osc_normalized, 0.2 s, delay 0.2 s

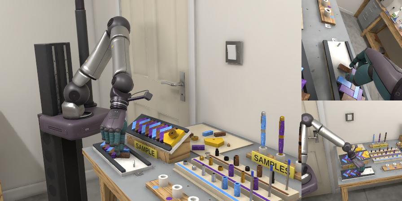R 490 -157 900, 0 0 -100, 43 -90 0, 9, tips 15 29 124, 16 64 125, 6 43 71, -10 41 62, -22 39 56. Base. Camera 1246 -856 1295, -64 74 -22, 76 65 -4

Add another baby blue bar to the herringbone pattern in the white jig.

[0.077, 0.223, 0.129, -0.001, -0.001, 0.132, 0.71, 0.000, 0.000, 0.000, 0.000, 0.000, 0.000, 0.002, 0.002, 0.010, 0.000, -0.001, 0.008, 0.005, -0.002, 0.005, 0.000, 0.000, 0.000]
